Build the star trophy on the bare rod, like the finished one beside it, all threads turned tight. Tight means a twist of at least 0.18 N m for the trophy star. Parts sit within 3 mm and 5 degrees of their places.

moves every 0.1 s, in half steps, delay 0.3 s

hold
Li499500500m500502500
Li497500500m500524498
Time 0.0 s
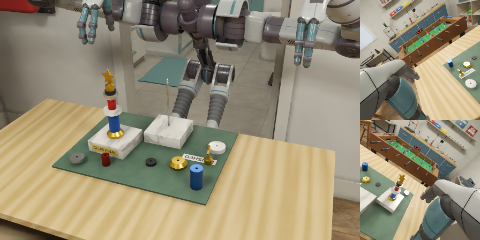C530 R430596566500600500463500407119t521486652i530630654m506630655e356580659 L586593505500600500536500593119t521514652i530370654m506370654e658613588

Li494500500m500553482
Li493500499m502567454
Lm503550448
Lm502523462
hold
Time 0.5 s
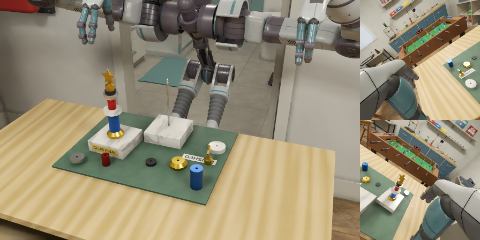C530 R430596566500600500463500407119t521486652i530630654m506630655e356580659 L586593505500600500536500593103t521514652i526371653m506410645e658613588

Lm500502492
Li499501500m500500494
L490508499t500497501i499504501
L474520495t500493501i500507500
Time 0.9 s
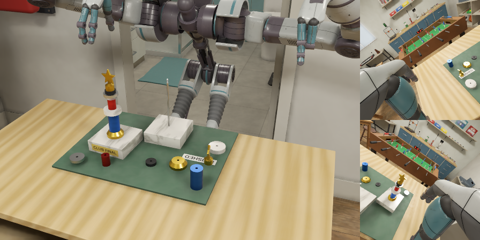C530 R430596566500600500463500407119t521486652i530630654m506630655e356580659 L586593505500600500536500593083t522514652i522374654m508446598e658613588

L451540488502500502500t500490501i500507499
L432556482503500506500t500489501i500508499
L418568480503500510500t500490500i500508499
L414570480505500513500t500489500i500509500
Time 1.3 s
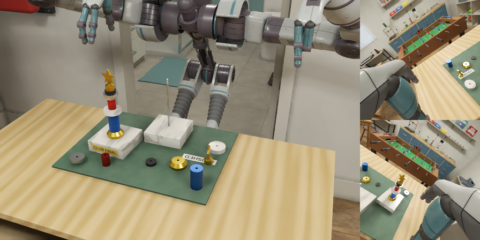C530 R430596566500600500463500407119t521486652i530630654m506630655e356580659 L581596504499600500536500593072t522507653i522384655m508446593e657614587

L412572479505500513500t500489500i500510496
L412572479505500513500t500490499i501511490
L412572479504500515500t500490493i500506493e479522475
L414572480504500515500t501490487i501504492e481520478
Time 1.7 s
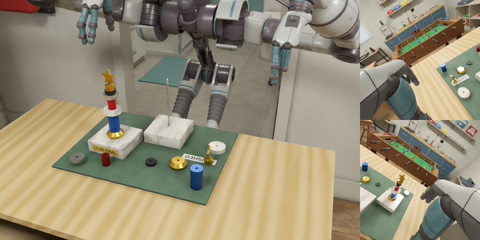C530 R430596566500600500463500407119t521486652i530630654m506630655e356580659 L564610500492600503536500593053t522494653i522395654m508446593e654618582

L414572480504500515500t501492498i500505499m500500499
L414572480505500513500t499505506i500501498m501500500
L412570477505500513500t499505505i500499499
L412572477504500515500t500500493i500498498m500500501
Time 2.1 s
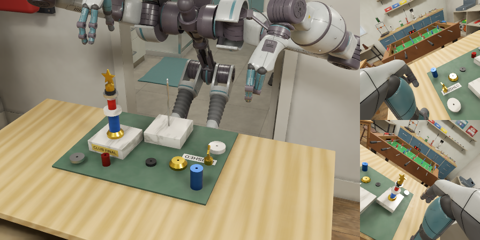C530 R430596566500600500463500407119t521486652i530630654m506630655e356580659 L548623497485599506536500593037t523482645i523403644m508446593e650621578

L412572479504500515500t500491494i500504500m500500499
L414572480502500514500t501485495i502511498m500500496
L414570480503500512500t500499496i500499500m499500500e459534471
L414572480505500513500t500499498i500501499m500500499e455538470
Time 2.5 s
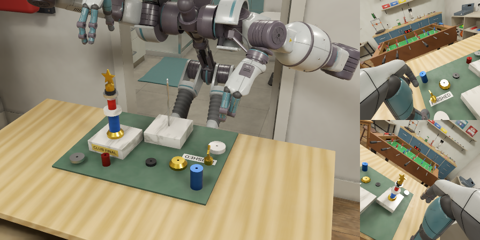C530 R430596566500600500463500407119t521486652i530630654m506630655e356580659 L528639492475596511536499593036t522481646i523404643m509446593e641630570

L414572480505500513500t500498498i500503499m500500497e455540472
L416574480505500513500t500504498i499497500m500500501e455544474
L426560481503500510500m500500503e456536477
L443544485
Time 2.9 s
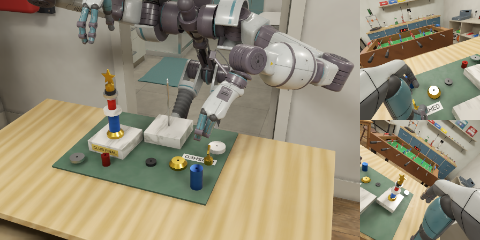C530 R430596566500600500463500407119t521486652i530630654m506630655e356580659 L510653488467593514537499593029t522476643i524409642m508446590e632637563

L465526492
Li500499500
L498502500
hold
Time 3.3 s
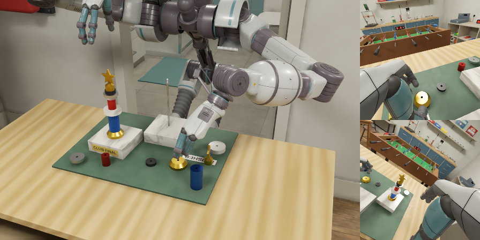C530 R430596566500600500463500407119t521486652i530630654m506630655e356580659 L498663485463591516537499593035t523480641i523404643m508446593e625642560

hold
L498510496
L495522489
L495538489
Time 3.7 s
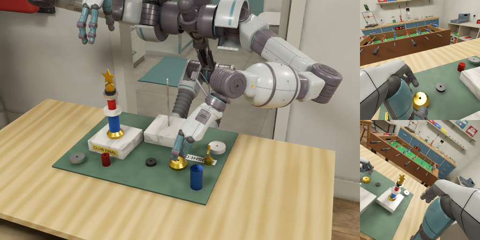C530 R430596566500600500463500407119t521486652i530630654m506630655e356580659 L497664485463592515537500593036t523481641i523403643m508446593e623643559

L497544494500500502500
L500540498
L502530498t501498497i501501497
L500516500t502495492i502505492
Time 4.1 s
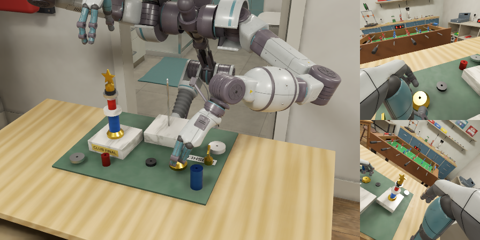C530 R430596566500600500463500407119t521486652i530630654m506630655e355580659 L497669484463592515537499593036t523481641i523403643m508446593e623645559

L498510502t501492493i502508493
L496508502t501490496i502509496
L496510502i501506500
Lt500501502i500501500m500500499
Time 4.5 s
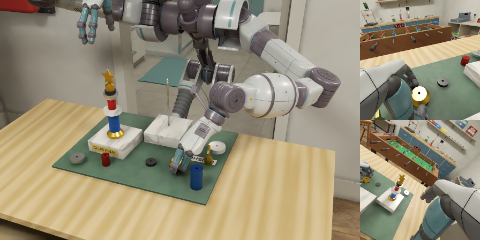C530 R430596566500600500463500407119t521486652i530630654m506630655e356580659 L497674483462591515537500593030t524477636i524407637m508446593e623648560

Lt500498501i500503499m500500496
Lt499496500i500505498
Lm500500496
Lm500500496
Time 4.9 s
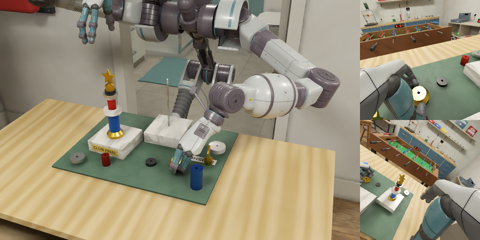C530 R430596566500600500463500407119t521486652i530630654m506630655e356580659 L496675484462591515537500593028t524476635i525408636m508446593e623648560

Lt500496500m500500496
Lm500500496
hold
Lm500500496
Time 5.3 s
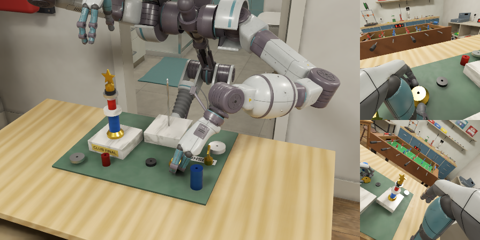C530 R430596566500600500463500407119t521486652i530630654m506630655e356580659 L496675484462591515537500593028t524476636i524409635m509445587e623648560

hold
L500504500m500500496
L502486502
L503462504m500499498e504478497
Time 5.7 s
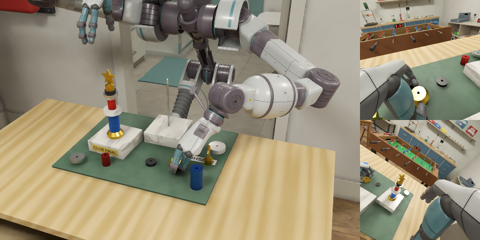C530 R430596566500600500463500407119t521486652i530630654m506630655e356580659 L496675484462591515537500593028t524476636i524409635m509445583e623648560

L506426515t500494496i501505498e509464495
L507400525
L506388537
L501388542
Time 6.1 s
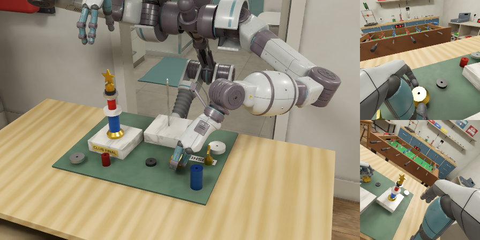C530 R430596566500600500463500407119t521486652i530630654m506630655e356580659 L497670484462591515537500593029t524476636i525409635m509445579e623647560

L496392550500500498500e501456492
L492394553
L487396559
L482400564
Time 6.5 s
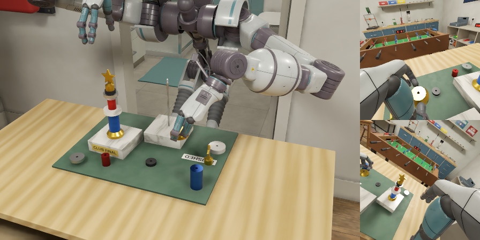C530 R430596566500600500463500407119t521486652i530630654m506630655e356580659 L497646493462591515536500593029t524475634i525408635m509444579e625637558

L479404570
L479414576e484456486
L476436584
L475460588
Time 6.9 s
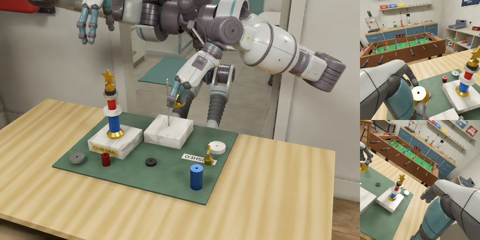C530 R430596566500600500463500407119t521486652i530630654m506630655e356580659 L495627504462591514536500593029t524475634i525408635m509444579e623631556

L477494574
L482514552
L491522527
L497514510
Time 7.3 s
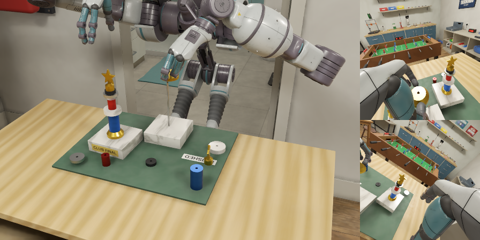C530 R430596566500600500463500407119t521486652i530630654m506630655e356580659 L490616521462591514536501593029t524475634i525408635m509444579e620624554

L500506500
hold
hold
hold
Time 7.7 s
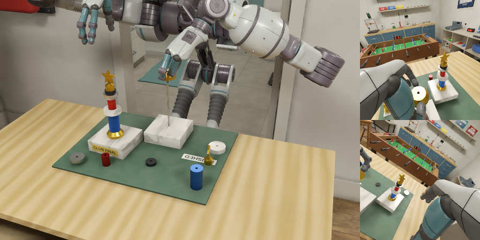C530 R430596566500600500463500407119t521486652i530630654m506630655e356580659 L488619526462591515536500593029t524475634i525408635m509444579e620625554

hold
L502502500502500504500
L502504500501500506500
L502508500
L500510500
L500514500
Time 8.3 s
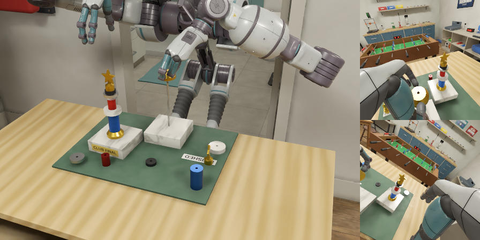C530 R430596566500600500463500407119t521486652i530630654m506630655e355580659 L488619526461591515537500593029t524475634i525408635m509444579e620626554

L500514500
L500510500
hold
hold
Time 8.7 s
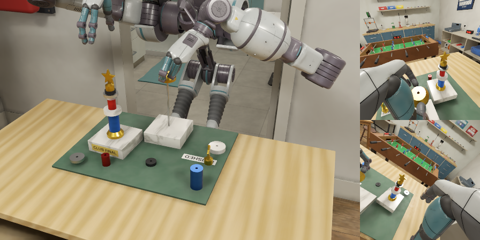C530 R430596566500600500463500407119t521486652i530630654m506630655e355580659 L488621526460590515537500593029t524475634i525408635m509444579e621627555

L500502500
L500518500
L500540500
L500570500e518524514
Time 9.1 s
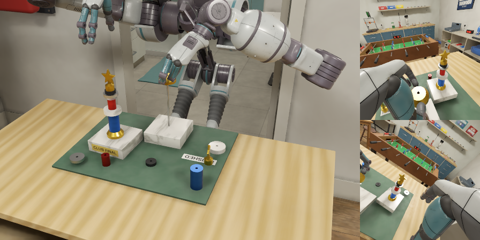C530 R430596566500600500463500407119t521486652i530630654m506630655e355580659 L488623526460590515537500593029t524475634i525408635m509444579e622628555

L500590500e524532519
L500604500e525538523
L500606500e521542523
L500606500e521540523
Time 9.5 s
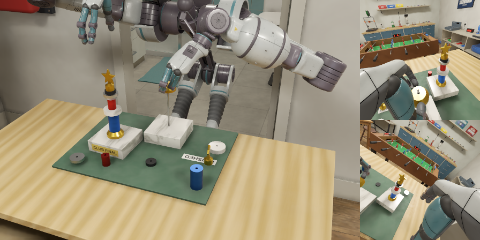C530 R430596566500600500463500407119t521486652i530630654m506630655e355580659 L488632526460590515537500593029t524475634i525408635m509444579e624631557

L500602500e521540523
L500580500e514530518
L500558500e507522511
L500530500
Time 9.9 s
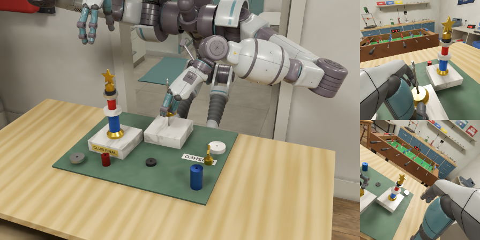C530 R430596566500600500463500407119t521486652i530630654m506630655e355580659 L488654526460590516537500593029t524475634i525408635m509444579e628639561

L500514500t500496499i500505499
L502500500t500499500i500502500
L502496500t500501500i500500501
L504488498i500499502
